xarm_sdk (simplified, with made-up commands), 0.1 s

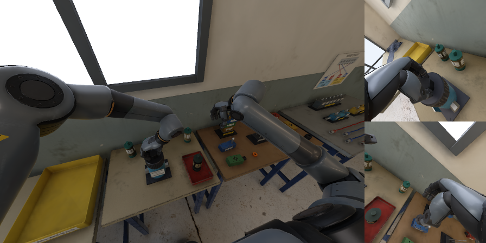R 511 -326 306, -1 -1 -100, 100 0 -1, 51, tips 17 13 123, 27 81 124, 6 81 124, -16 81 121. L 518 4 177, 1 0 -100, -29 -96 0, 31, tips 17 -23 124, 26 -69 125, 6 -71 125, -14 -63 121. Base. Camera 132 -27 686, 73 -22 -65, -29 -96 0
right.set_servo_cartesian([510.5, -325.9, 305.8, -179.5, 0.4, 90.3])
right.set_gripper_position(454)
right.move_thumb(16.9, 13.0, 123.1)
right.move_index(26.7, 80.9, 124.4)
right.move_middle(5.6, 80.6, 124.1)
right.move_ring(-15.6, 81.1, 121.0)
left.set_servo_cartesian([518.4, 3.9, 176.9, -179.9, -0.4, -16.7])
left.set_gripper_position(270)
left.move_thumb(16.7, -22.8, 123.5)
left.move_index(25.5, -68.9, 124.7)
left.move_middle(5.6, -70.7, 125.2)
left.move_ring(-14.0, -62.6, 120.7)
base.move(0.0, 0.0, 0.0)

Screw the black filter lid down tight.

right.set_servo_cartesian([510.3, -324.0, 306.6, -179.5, 0.5, 90.3])
right.move_thumb(17.0, 13.1, 123.1)
right.move_index(27.1, 81.0, 124.4)
right.move_middle(5.6, 81.6, 124.0)
right.move_ring(-15.5, 80.8, 121.0)
left.set_servo_cartesian([515.9, 5.5, 176.8, -179.9, -0.4, -44.7])
left.set_gripper_position(138)
left.move_thumb(22.1, -65.7, 104.5)
left.move_index(23.5, -44.1, 115.7)
left.move_middle(5.6, -54.2, 119.3)
left.move_ring(-14.2, -62.6, 120.7)
base.move(0.1, 0.0, 0.0)
